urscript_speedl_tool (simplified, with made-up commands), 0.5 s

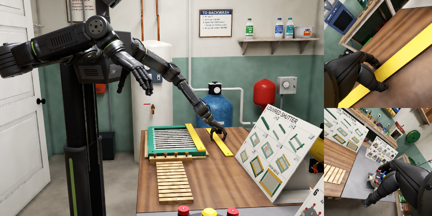R -84 126 818, 0 100 0, 95 0 -33, 81, tips 13 -10 103, 18 89 104, 3 90 105, -11 90 102, -24 88 86. L 310 524 1532, 0 100 0, -100 0 -5, 52, tips 12 -7 104, 20 -71 105, 5 -71 105, -9 -34 56, -18 -33 50. Base. Camera 539, 0 21 98, 100 2 0

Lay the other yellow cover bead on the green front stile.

right: speedl(in_tool([0.000, 0.000, 0.000, 0.00, 0.00, 0.00]), a=5)
right: rq_move(0)
right: set_thumb([0.000, 0.000, 0.000])
right: set_index([0.000, 0.000, 0.000])
right: set_middle([0.000, 0.000, 0.000])
right: set_ring([0.000, 0.000, 0.000])
right: set_little([0.000, 0.000, 0.000])
left: speedl(in_tool([0.000, 0.000, 0.001, 0.00, 0.00, 0.00]), a=5)
left: rq_move(146)
left: set_thumb([0.000, -0.023, 0.000])
left: set_index([0.000, 0.022, 0.000])
left: set_middle([0.000, 0.020, 0.000])
left: set_ring([0.000, 0.000, 0.000])
left: set_little([0.000, 0.000, 0.000])
set_base([0.000, 0.000, 0.000])
